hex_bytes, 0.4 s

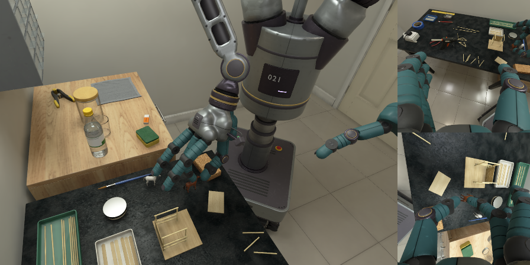R 36 622 504, -23 90 -36, -82 -38 -43, 18, tips 0 -25 231, 37 136 227, 0 21 234, -37 136 227. L 450 466 383, -63 57 -52, -64 0 77, 202, tips 0 120 232, 37 -117 234, 0 -117 234, -37 -117 234. Camera 753, 4 66 75, 100 -6 0

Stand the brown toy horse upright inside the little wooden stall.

AC0AF380C7217958B0FBD8008008008007F38048008008008007F3804800800800800800800000800800800800800800800800800800800800
